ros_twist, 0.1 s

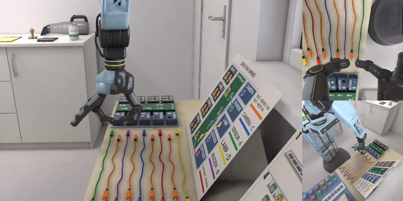R 535 59 63, -2 1 -100, -94 33 2, 13, tips 0 -19 158, 30 125 156, 0 17 160, -30 125 156. Base. Camera 339 -862 463, 30 89 -33, 95 -33 -2

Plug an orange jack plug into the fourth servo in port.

twist: {linear: {x: 0.000, y: -0.002, z: -0.141}, angular: {x: 0.00, y: 0.00, z: 0.00}}
gripper: {position: 0.013}
thumb: {thumb_x: 0.000, thumb_y: 0.000, thumb_z: 0.000}
index: {index_x: 0.000, index_y: 0.000, index_z: 0.000}
middle: {middle_x: 0.000, middle_y: 0.000, middle_z: 0.000}
ring: {ring_x: 0.000, ring_y: 0.000, ring_z: 0.000}
cmd_vel: {linear: {x: 0.000, y: 0.000}, angular: {z: 0.00}}
